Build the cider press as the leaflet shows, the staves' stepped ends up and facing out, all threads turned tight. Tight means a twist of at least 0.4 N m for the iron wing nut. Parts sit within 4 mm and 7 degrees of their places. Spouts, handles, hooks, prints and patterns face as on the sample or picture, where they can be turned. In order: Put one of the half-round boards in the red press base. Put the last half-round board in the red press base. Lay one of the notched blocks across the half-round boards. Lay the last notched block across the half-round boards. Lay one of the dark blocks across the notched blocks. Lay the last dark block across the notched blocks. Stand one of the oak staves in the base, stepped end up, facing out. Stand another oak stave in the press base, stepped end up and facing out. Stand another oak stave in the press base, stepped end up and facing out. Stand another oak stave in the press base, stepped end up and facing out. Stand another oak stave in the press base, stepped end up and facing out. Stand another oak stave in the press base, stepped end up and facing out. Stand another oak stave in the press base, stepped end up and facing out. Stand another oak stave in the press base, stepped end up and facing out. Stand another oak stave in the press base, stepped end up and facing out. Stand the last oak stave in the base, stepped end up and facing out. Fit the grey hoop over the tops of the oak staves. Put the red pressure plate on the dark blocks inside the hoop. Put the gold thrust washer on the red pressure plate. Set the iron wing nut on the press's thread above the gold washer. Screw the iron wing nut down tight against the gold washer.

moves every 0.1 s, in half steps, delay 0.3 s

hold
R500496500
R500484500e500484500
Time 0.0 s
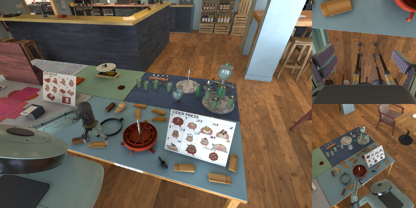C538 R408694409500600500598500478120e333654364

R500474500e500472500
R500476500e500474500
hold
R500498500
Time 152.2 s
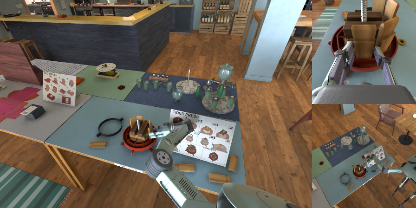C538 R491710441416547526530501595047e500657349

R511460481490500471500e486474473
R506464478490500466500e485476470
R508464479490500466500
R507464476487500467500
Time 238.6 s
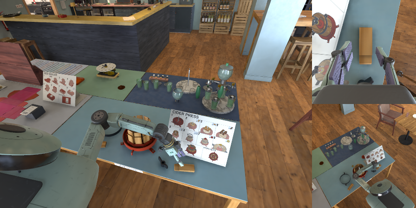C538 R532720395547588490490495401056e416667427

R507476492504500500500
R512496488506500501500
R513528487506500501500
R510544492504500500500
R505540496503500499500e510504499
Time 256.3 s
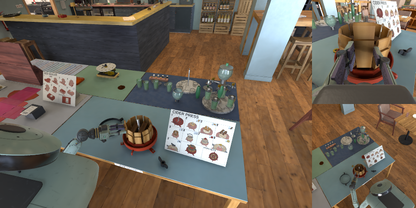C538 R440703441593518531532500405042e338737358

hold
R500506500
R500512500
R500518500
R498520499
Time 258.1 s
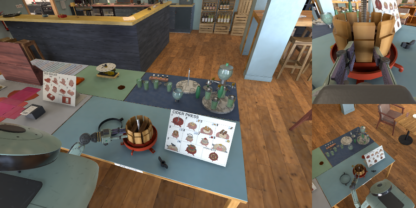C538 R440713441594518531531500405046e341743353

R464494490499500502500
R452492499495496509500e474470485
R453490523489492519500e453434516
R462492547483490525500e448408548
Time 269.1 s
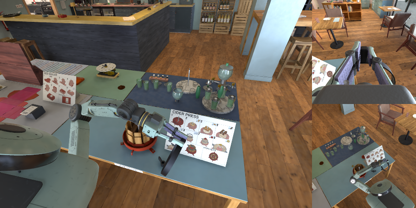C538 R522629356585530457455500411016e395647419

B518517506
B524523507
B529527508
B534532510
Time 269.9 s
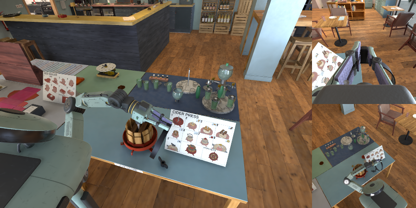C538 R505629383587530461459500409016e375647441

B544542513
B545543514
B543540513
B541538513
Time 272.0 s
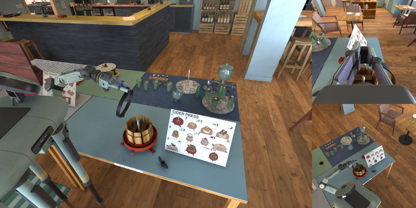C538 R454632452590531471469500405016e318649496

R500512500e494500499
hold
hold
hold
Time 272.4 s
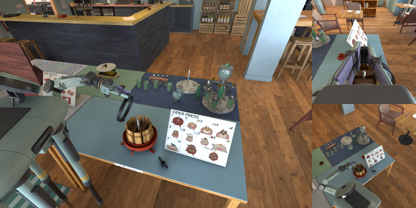C538 R453642453591530471470500405016e315652496

R503522499
R505544499e495508501
R505552499e491506499
R507548497e496502500
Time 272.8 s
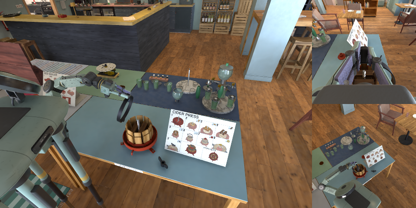C538 R453643453591531471470501405016e315652496

R512538496501500505500e508488498
R523526493503500514500
R540522487508500526500e565466509
R554524481511500532500e598470515
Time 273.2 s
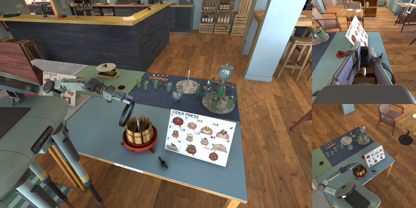C538 R455654452590531471470500405016e315652496

R561526480512500535500e614474512
R558530481512500535500e621480505
R555534482513500536500e618490501
R552538483513498536500e622498494
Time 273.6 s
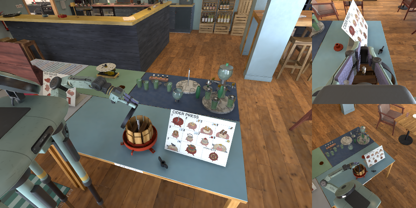C538 R468660449579556474469500405016e334646498

R550544483512498535500e621506489
R547548484512500535500e621514481
R543550486513500536500e618522475
R539554489513498536500e615528468
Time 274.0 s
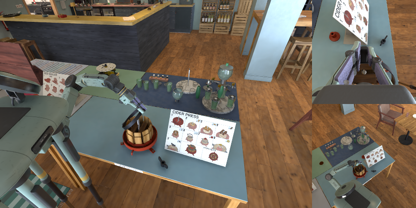C538 R478668445563575479469500405016e361646497

R535558488513498536500e604524462
R532562489511500537500e598524456
R527560490512500535500e587528456
R521558492511500532500
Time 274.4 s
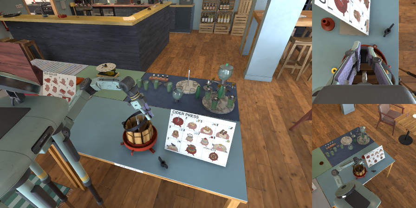C538 R486680443540591487469500405016e386651491

R516546493509500524500
R509538496508500521500
R507538497507500520500
R505538499507500520500
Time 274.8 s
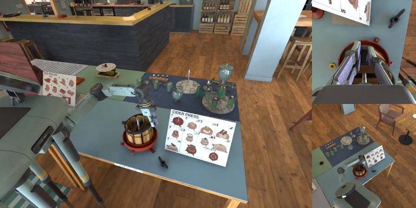C538 R491692441517598494469499405016e402656482

R503532499507500516500e525500473
R501522498505500510500e514492480
R500508500e505492491
R500502500
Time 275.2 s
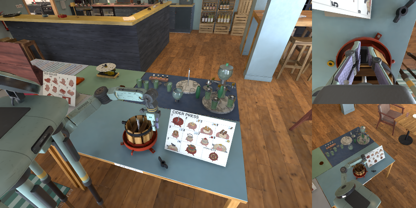C538 R493700440502600499469500405016e409658476

hold
hold
hold
R500502500500500500514
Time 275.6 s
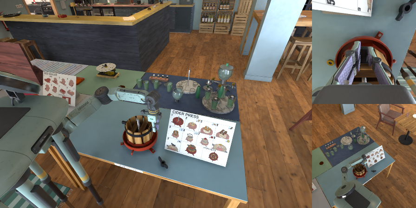C538 R493701440501600500469500405016e410657475

hold
hold
hold
hold
hold
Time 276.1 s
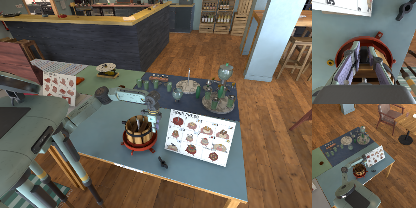C538 R493701440501600500469500405027e410657475

R500496500
R502472501500498500500
R502446504499494502500
R507432520499484502500
R513430540498472499500e501466479
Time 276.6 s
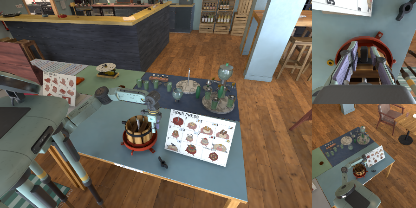C538 R493700441501600500469500405030e410656474

R508446561498464499500e491470492
R500472574500462500500
R492494586500462500500
R488508593500462500519
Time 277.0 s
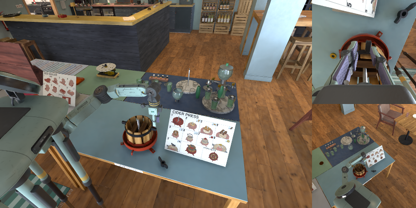C538 R494686447501600499484499401030e410650471

R486512597502462501500e476504528
R485514598502462501500e478502524
R488518598502462501500e480508521
R488520598500462500500e487510518
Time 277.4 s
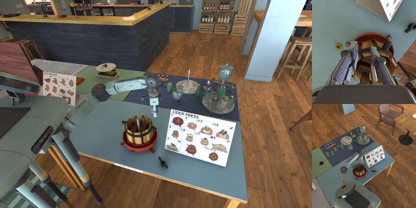C538 R492685466501600498513498401032e405650476

R487520599502462501500e491512515
R486520597502462501500e496514511
R490518583502468501500e500512504
R492514568503474499500
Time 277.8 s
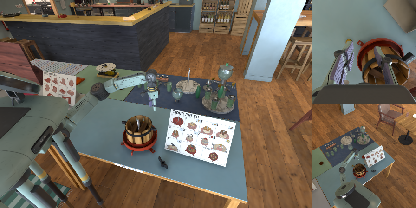C538 R489689487500600499541499409049e402652480

R497508536
R499504513500496500500
R500500500
hold
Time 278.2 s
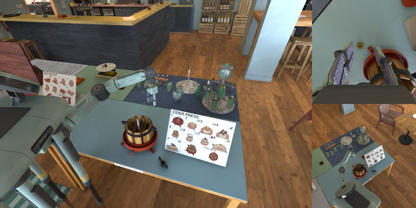C538 R487692504500600500560500420049e403655481

B500499499
B503494491
B508486477
B514476462
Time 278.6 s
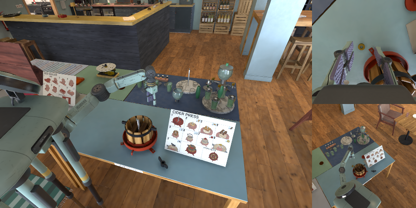C538 R487692504500600499560499420049e403655481

B517469451
B519466446
B518468448
B516472455
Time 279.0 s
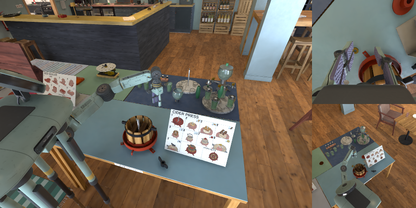C538 R506692495501600499553499415049e425655479

B512479466
B506489482
hold
hold
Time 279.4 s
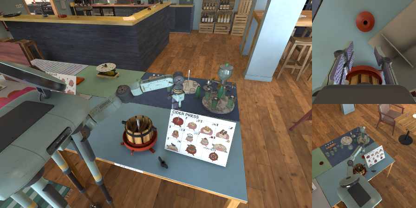C538 R538693476500600499540500408049e453655472

hold
hold
hold
hold
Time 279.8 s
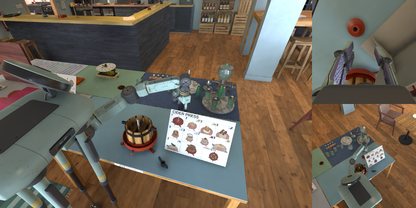C538 R541692473500600500539500408049e454655471

R501518510500496500500
R502540520500492500500
R505562531500488500500
R508574533500486500500
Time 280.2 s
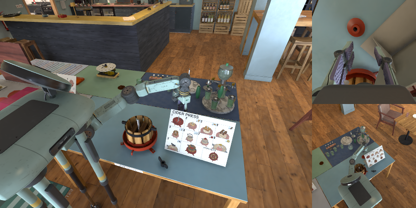C538 R542693473500600500539499408049e454655472

R510584534500486500500
R509582531500486500500e499536513
R505568519501490498500
R502554508503492499500
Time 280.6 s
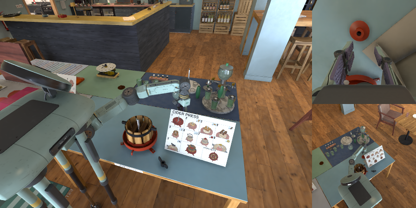C538 R543707480500600500547500412049e454664476

R501532503
R502510501
hold
hold
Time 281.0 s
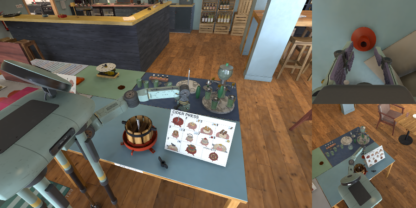C538 R544721483500600500554500416049e454669478

R500532500
R500560500
R500556500
R500530500498500499500
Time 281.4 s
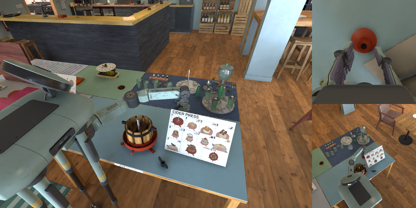C538 R544723483500600501553501415049e454670479

R500512500
hold
hold
R500500500500500500460
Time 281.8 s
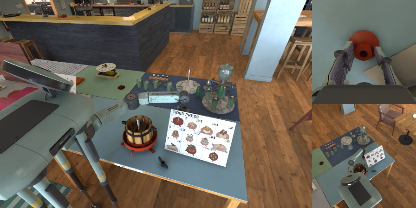C538 R544732483500600500553500415049e454675480

R500500500500500500460
R500500500500500500460
R500500500500500500460
R500500500500500500466
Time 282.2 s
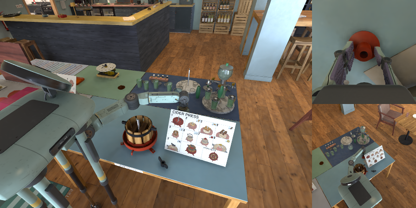C538 R544732484500600500553500415042e454675480

hold
hold
hold
hold
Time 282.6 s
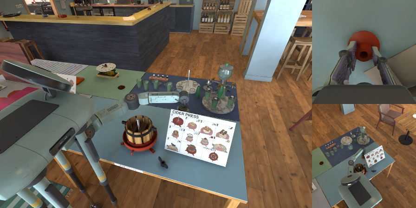C538 R544732484500600500553500415034e454675480

hold
R496476500500498500500e500480500
R488450500499496502500e492466502
R467424504500492500500
R445416507497490501500
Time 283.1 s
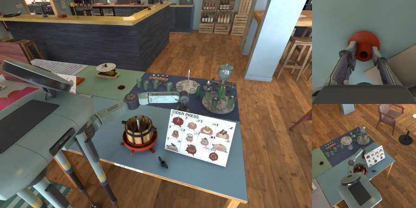C538 R544732483500600500553500415034e453673480

R428420508497488501500
R421424504497486501500e427452552
R418428497497486501500e427452545
R416428492497486501500e426454537
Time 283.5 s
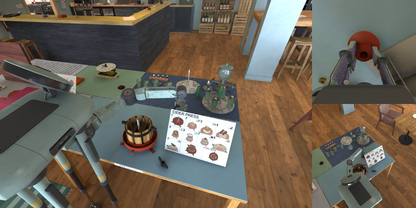C538 R535717484500600499559499419034e443664489

R419430484499484502500e427456528
R423430477500482500500e432454520
R425426466499482497500e433452514
R430428458499480497500e441460509
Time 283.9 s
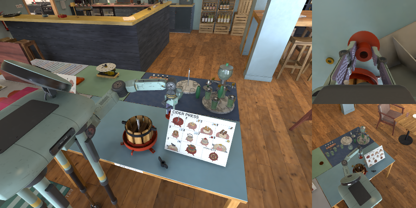C538 R518702483501600498567498426034e427654497

R435430449498480499500e454480510
R438434444497480498500e463484508
R437436441498478496500e457472502
R431440436497478498500e462478501
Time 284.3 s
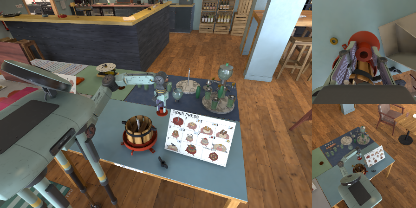C538 R502687475503600498577497437034e414646500

R428454438497478501500e471494506
R419468440499478502500e462490505
R414486446500480504500e451484503
R412502452499480506500
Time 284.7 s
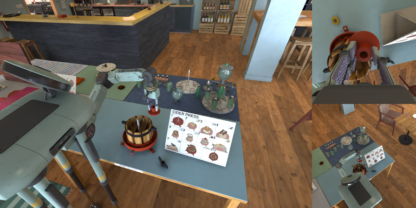C538 R488675462505600497586494450034e406643501

R432518466500480507500e472504509
R452526478502482508500e495518513
R476518490501490505500e504516509
hold
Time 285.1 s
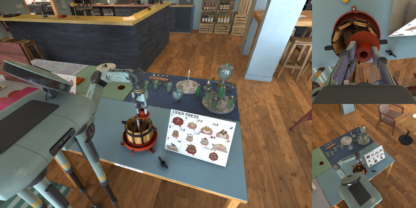C538 R470674451503600499593497464034e397641502

hold
hold
R501504498
R501510498
